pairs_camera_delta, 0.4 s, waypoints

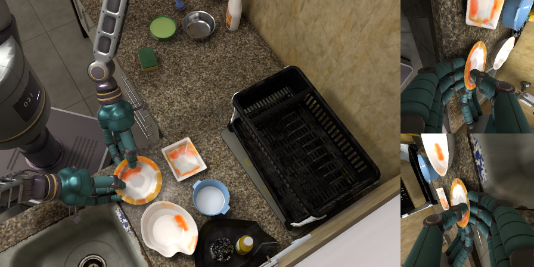R -298 190 1434, 68 9 73, -70 36 61, 0, tips 0 -13 231, 37 12 234, 0 12 234, -37 8 233. L -259 95 1470, 20 89 42, 48 28 -83, 13, tips 0 22 232, 37 -19 234, 0 -19 234, -37 -19 234. Camera 1459, 5 -39 -92

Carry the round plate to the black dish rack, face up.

R: position x=+0 y=+1 z=+0 rotation rx=+0.0 ry=+0.0 rz=+0.1 thumb thumb_x=+0 thumb_y=+25 thumb_z=-13 index index_x=+0 index_y=-13 index_z=-5 middle middle_x=+0 middle_y=-15 middle_z=-6 ring ring_x=+0 ring_y=-12 ring_z=-5 | L: position x=+0 y=+1 z=+0 grip=-13 thumb thumb_x=+0 thumb_y=-8 thumb_z=+0 index index_x=+0 index_y=+7 index_z=+0 middle middle_x=+0 middle_y=+7 middle_z=+0 ring ring_x=+0 ring_y=+7 ring_z=+0
